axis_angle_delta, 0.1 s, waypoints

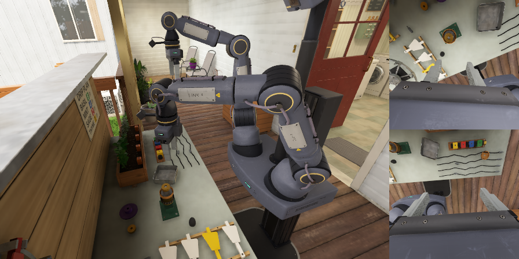R 391 -335 484, 0 0 -100, 0 -100 0, 110. L 497 11 299, -1 1 -100, -54 -84 0, 53. Base. Camera 568 536 690, -26 -83 -50, -95 31 -3

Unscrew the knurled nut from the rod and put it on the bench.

right position: -0.1 0.0 0.0
left position: 1.4 -1.4 -4.8; rotation: -0.03 -0.05 -1.00 9.1
base: 0.0 0.0 0.0
